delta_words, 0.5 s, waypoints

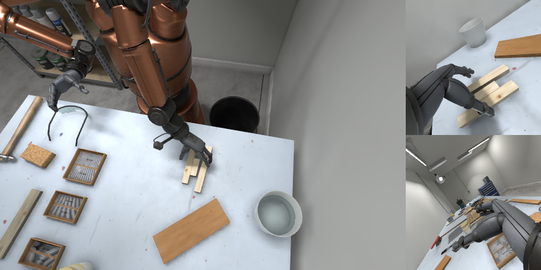R -426 489 379, 58 1 -81, -81 -12 -58, 81, tips 13 -10 103, 18 89 104, 3 90 105, -11 90 102. L -61 693 246, -8 94 -34, -98 0 21, 81, tips 13 10 103, 20 -89 104, 5 -90 105, -8 -34 55. Camera 749, -4 89 45, 100 5 0

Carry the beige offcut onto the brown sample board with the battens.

R right 0 L right 7 down 40 away 1 cw 1t500499500i500500500m500500500r500500499
